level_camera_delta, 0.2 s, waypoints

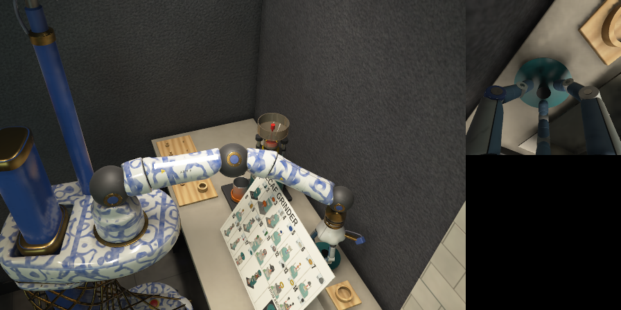R 322 1125 781, -1 100 -1, -84 -1 -54, 38, tips 0 -27 147, 23 14 147, -23 14 147. Base. Camera 1957, 1 67 74, 100 -2 0

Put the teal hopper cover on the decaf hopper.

R500502500500500500499t500500500i500500500m500500500 B500500500
